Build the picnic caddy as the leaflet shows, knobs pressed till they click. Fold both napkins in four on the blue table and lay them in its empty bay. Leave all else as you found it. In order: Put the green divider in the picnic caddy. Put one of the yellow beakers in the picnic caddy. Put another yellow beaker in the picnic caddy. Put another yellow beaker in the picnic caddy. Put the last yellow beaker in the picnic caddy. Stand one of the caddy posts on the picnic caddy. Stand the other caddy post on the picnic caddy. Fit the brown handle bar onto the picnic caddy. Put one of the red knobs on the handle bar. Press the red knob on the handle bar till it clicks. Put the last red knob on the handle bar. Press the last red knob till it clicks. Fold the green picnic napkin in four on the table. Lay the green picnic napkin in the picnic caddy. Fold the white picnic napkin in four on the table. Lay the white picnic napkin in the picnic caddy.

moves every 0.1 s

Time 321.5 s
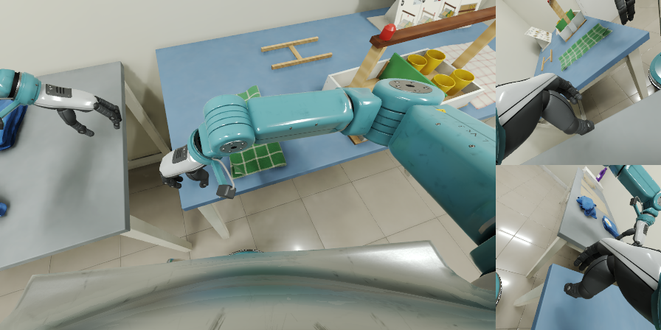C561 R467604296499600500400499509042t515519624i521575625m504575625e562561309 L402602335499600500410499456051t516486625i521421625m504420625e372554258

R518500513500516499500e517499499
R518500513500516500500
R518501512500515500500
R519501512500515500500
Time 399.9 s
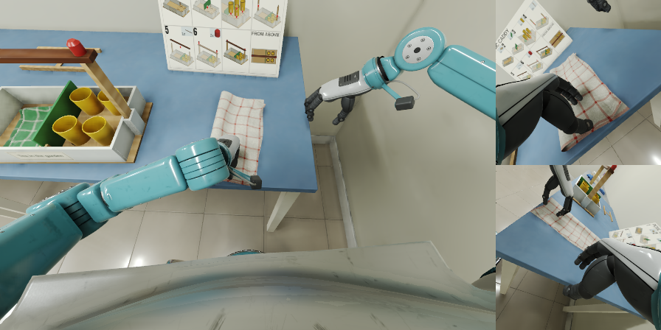C561 R551600342500600500404500528051t515514625i521579626m504579625e618554282 L489614313500600500489500401046t515484624i521423626m504423625e418590275

hold
hold
L500501500
L500506501
L500510501
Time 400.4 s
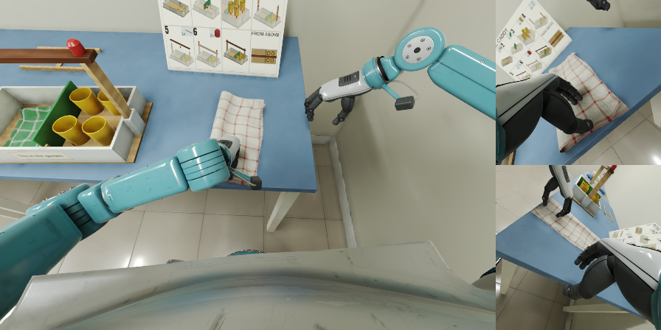C561 R551600342500600500404500528051t515514625i521579626m504579625e618554282 L489616314500600500489500401046t515484624i521423626m504423625e417590274

L500508500
L500505500
L500505500
hold
Lt501499500
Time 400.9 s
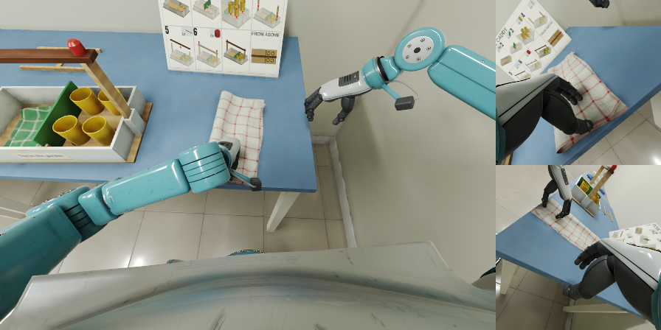C561 R551600342500600500404500528051t515514625i521579626m504579625e618554282 L489617314500600500489500401046t514484624i521424625m504423625e417590274

hold
L500504499
L500503499t501497500i500501500m500502500
L500503501t501496500i500503500m500501500
Lt501490499i500507499m500503500
L500504502t501484497i500511498m500505499
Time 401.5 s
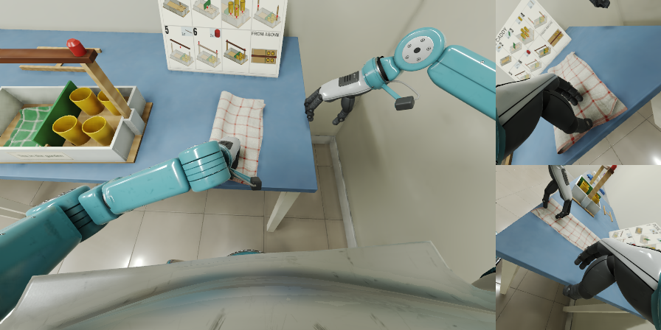C561 R551600342500600500404500528051t515514625i521579626m504579625e618554282 L489617314500600500489500401039t515480624i521427625m504425625e417590274

L500504502t501484497i500511498m500505499
L500503502t501487498i500509499m500505499
L500502502t501492499i500507499m500504500
L500503502t500494499i500506499m500504500
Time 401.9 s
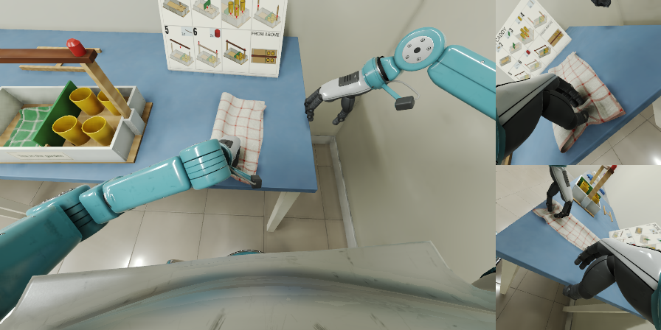C561 R551600342500600500404500528051t515514625i521579626m504579625e618554282 L489617316500600500489500401016t516465621i521437624m504432624e417590274

Lt500495499i500506499m500504500
L500503501t500496499m500504500
L500503502t500496499i500504499m500503500
L500503502i500504500m500503501
